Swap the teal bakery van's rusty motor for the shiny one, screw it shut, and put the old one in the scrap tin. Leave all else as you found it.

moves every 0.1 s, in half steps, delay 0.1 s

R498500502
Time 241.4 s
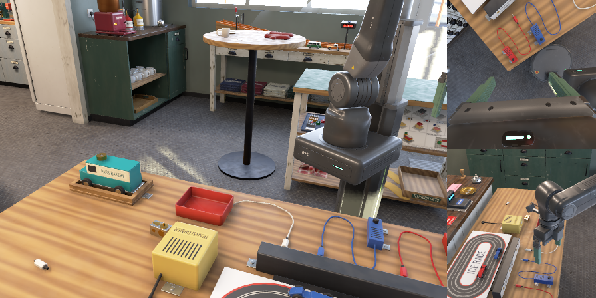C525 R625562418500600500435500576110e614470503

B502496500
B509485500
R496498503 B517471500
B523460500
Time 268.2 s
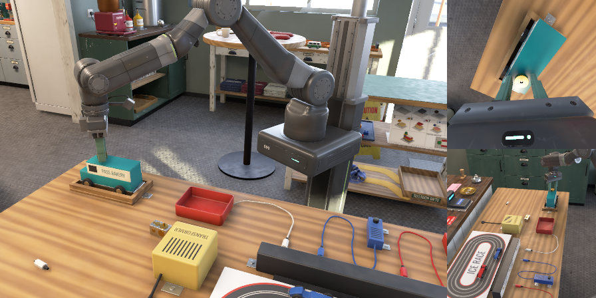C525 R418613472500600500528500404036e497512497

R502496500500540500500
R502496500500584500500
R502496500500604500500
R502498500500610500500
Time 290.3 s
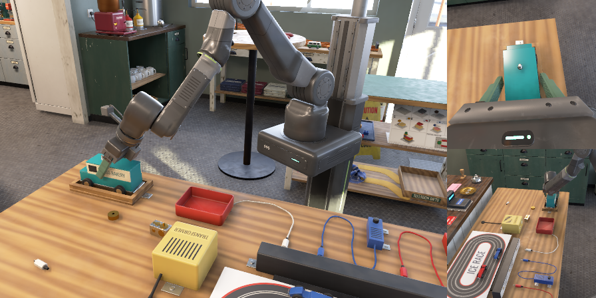C525 R421621470448583519534500594075e508507489

hold
R502498502
hold
hold
hold
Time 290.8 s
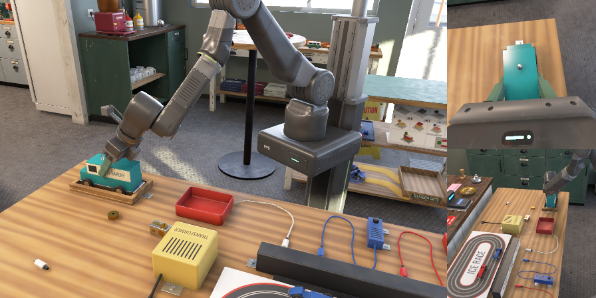C525 R421621470448583519534500594058e508507489

R502492500
R502482500
R502470500
R502464500
R502448500
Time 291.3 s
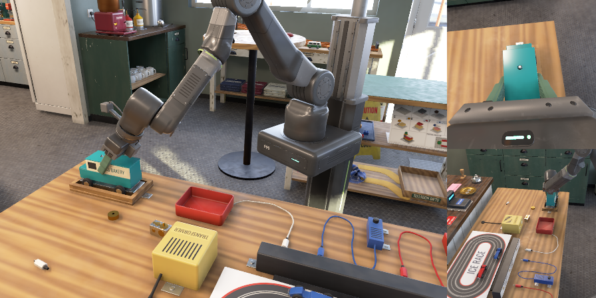C525 R421618470448583519533500594058e509505490

R502420500
R501406490
R498410468
R495436437
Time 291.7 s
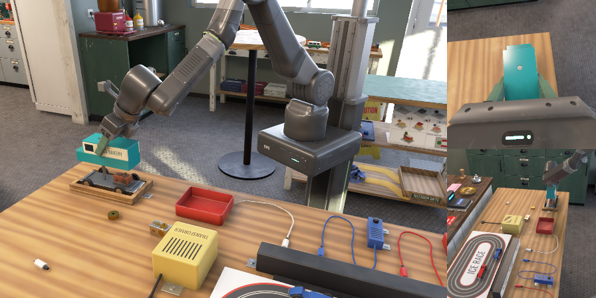C525 R421602469448583518533500594058e515497493

R493470405
R491494388
R492500384
R494508386
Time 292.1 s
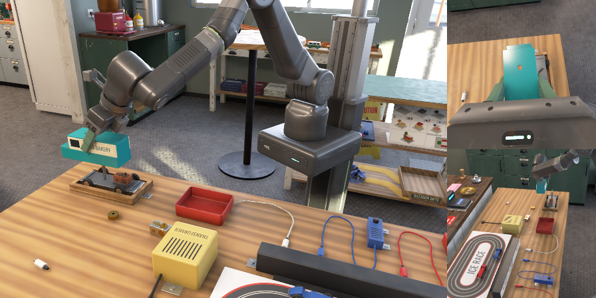C525 R420594450448583519534499594058e517502484

R493524390
R493552408
R496582435
R498594464
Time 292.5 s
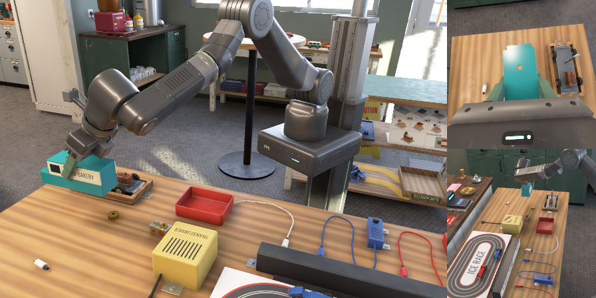C525 R418601426448583519534499594058e514518470

R500590486
R500576498
R502560502
R502542502
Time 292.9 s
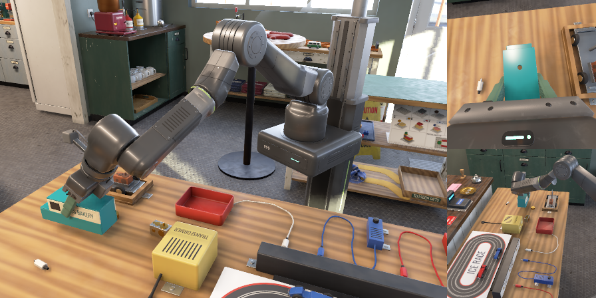C525 R417620421448583519534500594058e511532464

R502526502
R502512502
R502502502
hold
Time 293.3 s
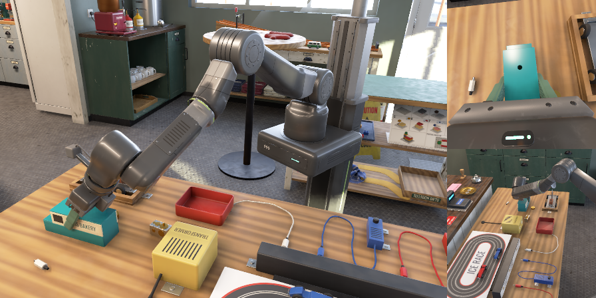C525 R417627421448583519534500594058e509535463

hold
R500500502500498500512
hold
hold
hold
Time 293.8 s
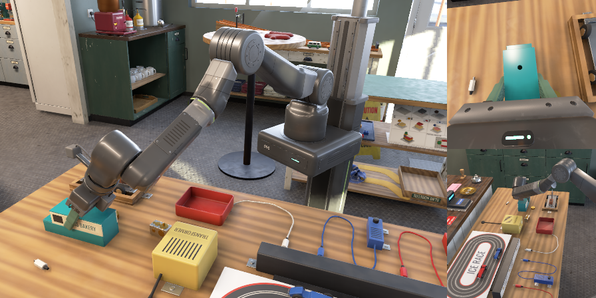C525 R417627421448583518533500594064e509535463

hold
R502496502
R502486502
R502470502
R502446504
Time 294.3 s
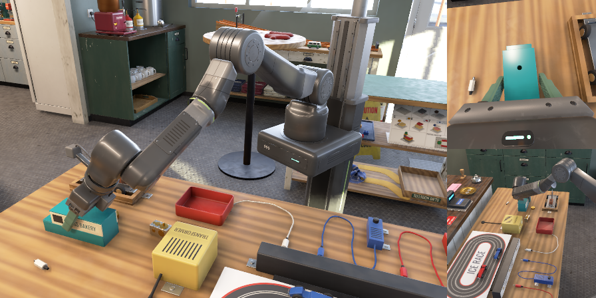C525 R417627421448583518533500594070e510535463

R503424506
R511418527500502498500
R519432559
R526456586498500498500
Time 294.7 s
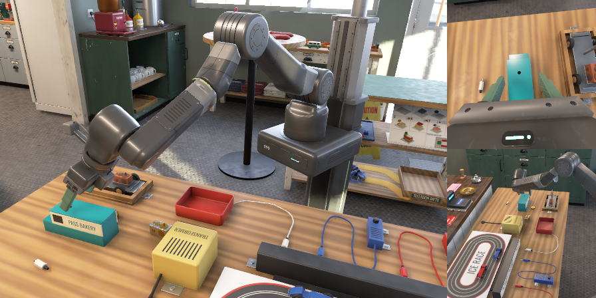C525 R418612423448583518533500594070e512525467

R528482598498500496500
R530496602498500496500
R532500603498500496500
R532498601
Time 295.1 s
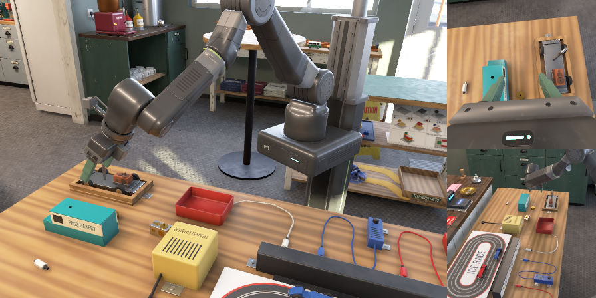C525 R424607444450585517533500594070e516507479

R529500594
R523504575500502498500
R516510548
R507510525500500498500
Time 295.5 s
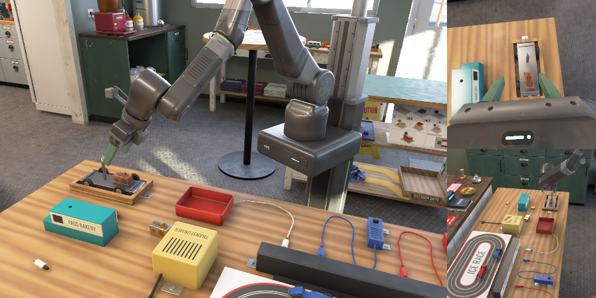C525 R430607463451586517533500594070e518497489

R503504508
hold
hold
R502516502500500500468
R502534504
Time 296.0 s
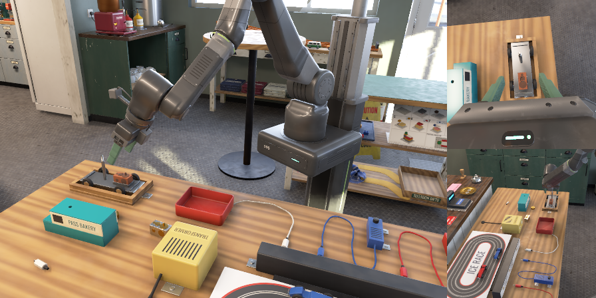C525 R431609467452586517533500594070e518497491

R500544504
R500546502
R502544500
R502540500
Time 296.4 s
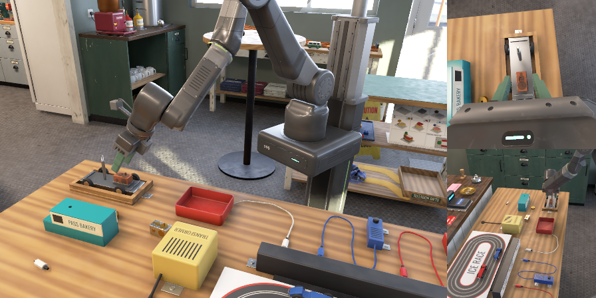C525 R431618467452586517533499594037e514501488

R502532502
R502522502
R502512500
hold
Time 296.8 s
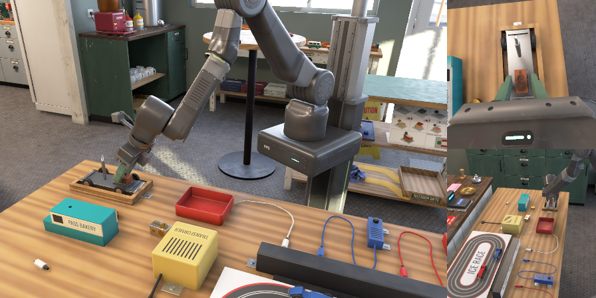C525 R431625467452586517533500594038e511506486

hold
hold
R502498502500500502479
hold
hold
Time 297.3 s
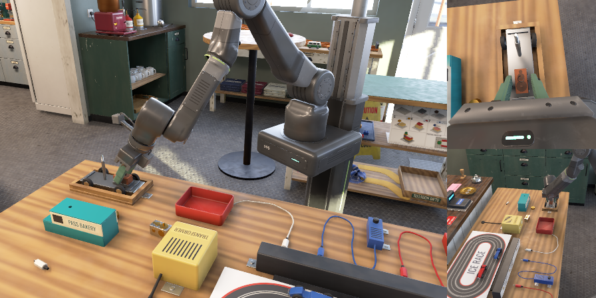C525 R431626467452586517533500594038e510506486

hold
hold
hold
R502496500
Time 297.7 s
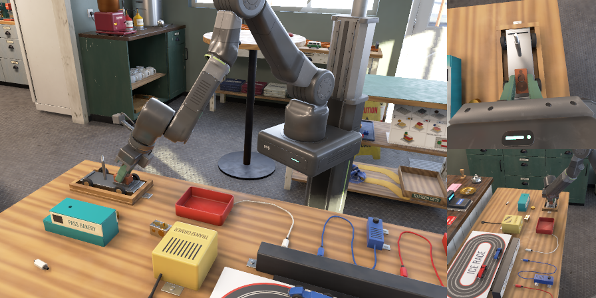C525 R431626467451586517533500594023e510506486

R502494500500500500493
R502492500500500500504
R502492502
R502492502
R502492502
